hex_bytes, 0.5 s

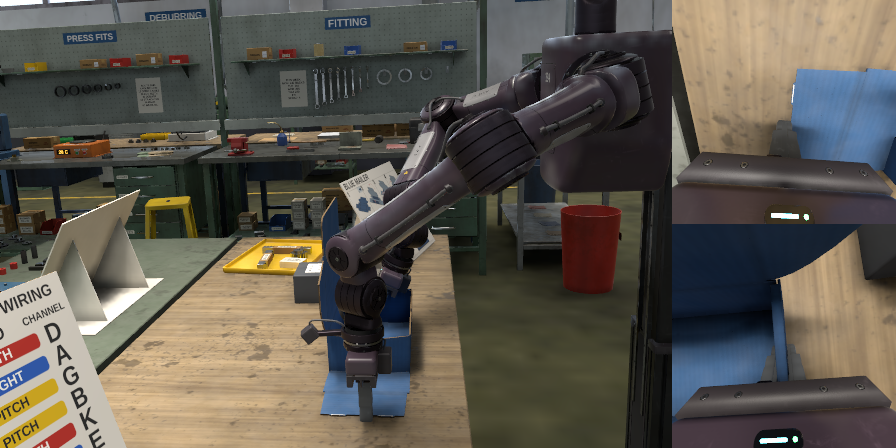R 61 554 1459, -40 92 5, 12 0 99, 9. L 23 563 1027, 0 100 0, 13 0 99, 0. Base. Camera 575, -1 23 97, 100 5 0

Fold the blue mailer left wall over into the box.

8017FC801800800800FC07FB81072A800800800FF4800800800
